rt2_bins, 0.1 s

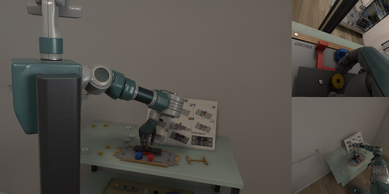R 243 -521 912, 0 -1 -100, -44 90 -1, 42, tips 15 19 124, 24 75 125, 7 76 125, -10 40 66, -22 40 59. Base. Camera -828 109 1478, 85 -47 -23, -47 -88 7

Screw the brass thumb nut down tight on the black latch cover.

0 128 128 127 128 128 168 143 128 128 128 128 128 128 128 128 128 128 128 128 128 128 128 128 128 128
